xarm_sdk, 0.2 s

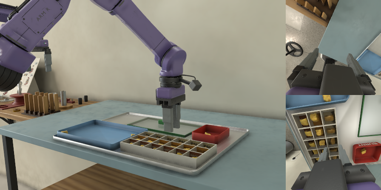R 376 -600 73, 0 -1 -100, 97 -25 0, 34. L 586 38 230, 0 0 -100, 0 -100 0, 94. Base. Camera -494 -815 327, 93 33 -17, 33 -94 -3
right.set_servo_cartesian([375.6, -599.7, 72.5, -179.9, 0.3, 75.8])
right.set_gripper_position(306)
left.set_servo_cartesian([585.7, 37.9, 229.8, -179.9, 0.0, 0.0])
left.set_gripper_position(850)
base.move(0.0, 0.0, 0.0)

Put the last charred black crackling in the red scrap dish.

right.set_servo_cartesian([395.3, -535.1, 72.3, -180.0, 0.2, 77.8])
left.set_servo_cartesian([585.6, 38.0, 229.9, -180.0, 0.0, 0.0])
